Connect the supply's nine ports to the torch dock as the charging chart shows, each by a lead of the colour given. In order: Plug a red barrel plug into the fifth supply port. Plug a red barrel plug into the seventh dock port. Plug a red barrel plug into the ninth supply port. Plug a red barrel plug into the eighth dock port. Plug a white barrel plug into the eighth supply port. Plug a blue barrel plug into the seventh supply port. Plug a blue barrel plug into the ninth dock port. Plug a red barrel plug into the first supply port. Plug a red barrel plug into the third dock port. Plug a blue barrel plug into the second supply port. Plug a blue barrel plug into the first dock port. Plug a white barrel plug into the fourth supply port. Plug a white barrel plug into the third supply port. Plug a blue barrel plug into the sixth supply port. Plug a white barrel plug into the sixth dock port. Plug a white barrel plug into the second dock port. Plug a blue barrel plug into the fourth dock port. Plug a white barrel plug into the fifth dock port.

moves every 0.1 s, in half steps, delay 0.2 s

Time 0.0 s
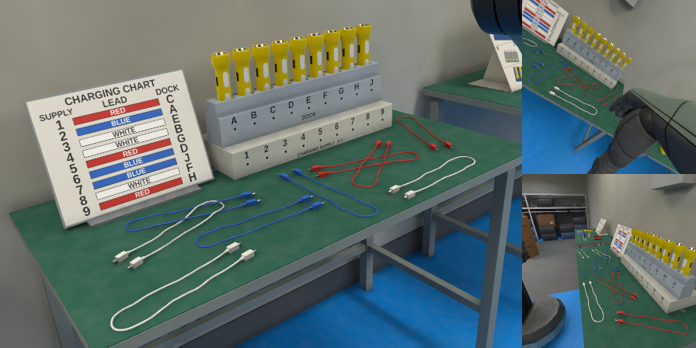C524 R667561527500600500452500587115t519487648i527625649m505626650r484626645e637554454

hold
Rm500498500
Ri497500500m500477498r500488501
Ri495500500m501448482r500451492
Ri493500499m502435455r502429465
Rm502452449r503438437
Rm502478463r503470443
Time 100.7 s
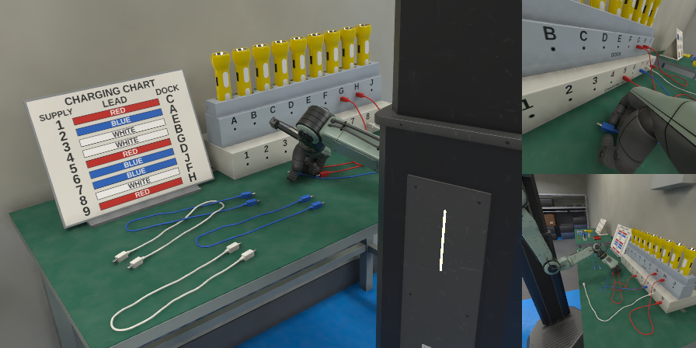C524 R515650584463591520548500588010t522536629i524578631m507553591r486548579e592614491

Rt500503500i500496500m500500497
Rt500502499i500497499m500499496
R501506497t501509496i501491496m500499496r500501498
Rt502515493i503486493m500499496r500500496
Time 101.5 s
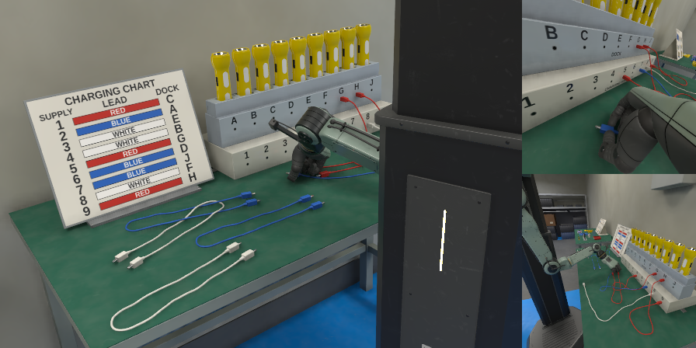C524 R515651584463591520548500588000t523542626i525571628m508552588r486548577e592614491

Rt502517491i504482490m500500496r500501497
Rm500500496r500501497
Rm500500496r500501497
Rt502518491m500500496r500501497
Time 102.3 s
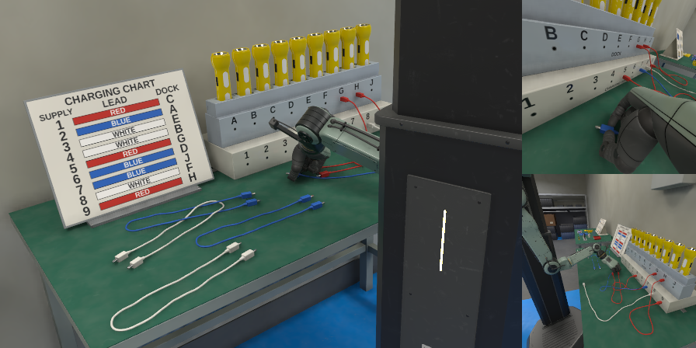C524 R515650584463591520548500588000t523543627i524571629m508552578r486550569e592614491

R505470503m500502499r500501500
R513440513500508500500t502514492i503485491m500502498r500501499
R530418526500522500500t501510495i502488494m500501498r500501498
R549412541500534500500t501508496i502490495r500501499
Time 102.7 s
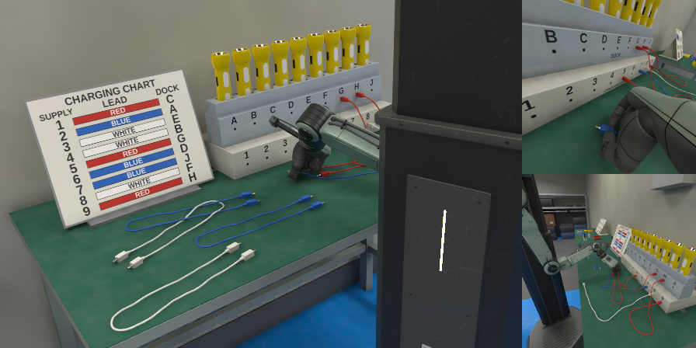C524 R516648584463591520548500588000t522543627i524571630m508553577r486551568e592614491

R569422555500542500500t501511495i502488493
R579434569500544500500t502513494i503486492m500500501r500500501
R587446575499542498500t502515493i503484491
R591458578499536498500t502517491i504483489
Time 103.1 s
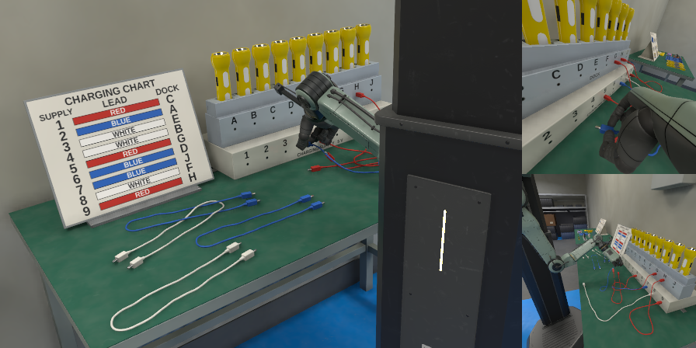C524 R526630593468590528567500574000t523543627i524571630m508554575r486553566e586612498

R594466581499530498500t502518490i504482488
R594472583501522497500t502519490i504480488
R595478585
R594482587
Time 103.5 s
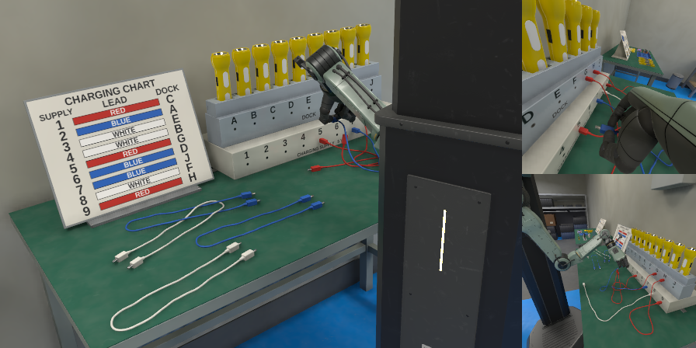C524 R546620610477591535585501553000t523543628i524570630m508554576r486552567e583608510

R594486587
R592490590
R589492593
R584498597
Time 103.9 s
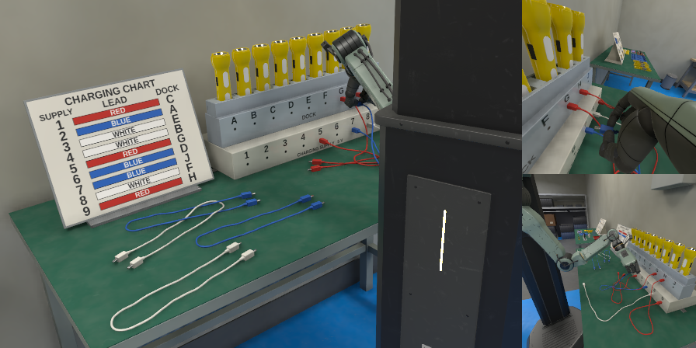C524 R564616627479591536587500550000t523543628i525570631m508554576r486552567e588605520

R577504601
R562510600
R540516592
R518520576
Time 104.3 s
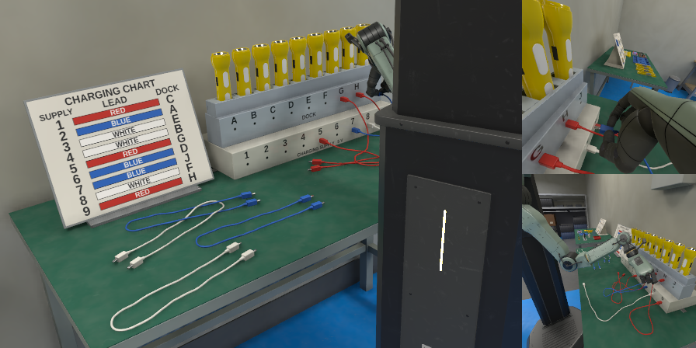C524 R585616650479591536587500550000t523543628i525570631m508554576r486552567e593598534

R499520555
R492514532
hold
Rt502518491i503481488
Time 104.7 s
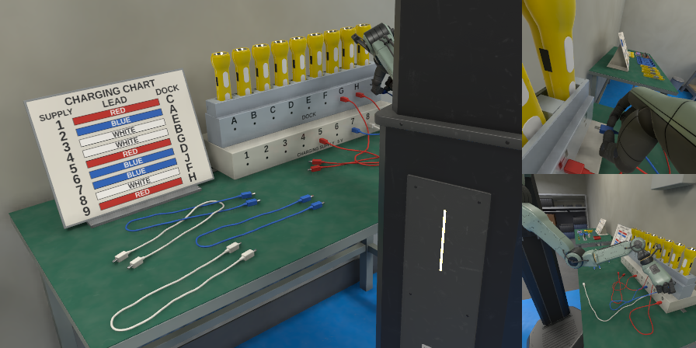C524 R591620667479591536587500550000t523543628i525570631m508554576r486552567e594590546

Rt502514493i502485491m500500499r500500499
Rt501509496i501489494m500500498
Rt501508496i502490494m500500499
hold
